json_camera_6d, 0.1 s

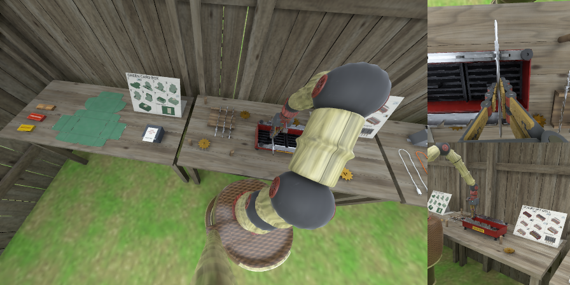R 381 -53 913, 0 47 88, -99 -14 8, 7. Base. Camera 922, 0 -47 -88
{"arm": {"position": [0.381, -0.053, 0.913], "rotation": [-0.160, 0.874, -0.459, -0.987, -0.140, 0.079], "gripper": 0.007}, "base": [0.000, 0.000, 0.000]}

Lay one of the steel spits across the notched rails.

{"arm": {"position": [0.381, -0.049, 0.919], "rotation": [-0.160, 0.873, -0.461, -0.987, -0.140, 0.078], "gripper": 0.000}, "base": [0.000, 0.000, 0.000]}
